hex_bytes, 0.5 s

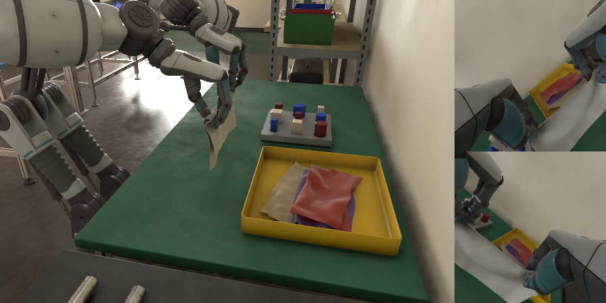R -31 312 753, 19 98 -4, 98 -19 -6, 0, tips 23 50 154, 31 68 156, 5 60 155. L 12 293 939, 20 98 -4, -90 20 38, 0, tips 21 -46 153, 30 -59 154, 5 -55 152. Base. Camera 1303, 0 47 88, 100 0 0

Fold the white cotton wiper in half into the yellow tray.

79E8158087F77F87FAFFF8008008008008008008008008008557DB805800800800FFF800800800800800800800800800800800800
